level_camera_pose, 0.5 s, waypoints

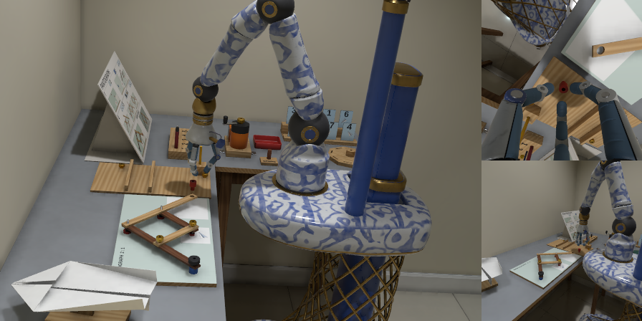R -47 775 1672, 0 100 0, -98 0 -18, 30, tips 0 -23 147, 20 12 147, -20 12 146. Base. Camera 862, 4 40 91, 99 -10 0
R488694668500600500402500482030t500500500i500500500m500500500 B500500500

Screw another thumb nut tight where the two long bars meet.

R493696693500600501446500416030m499500500
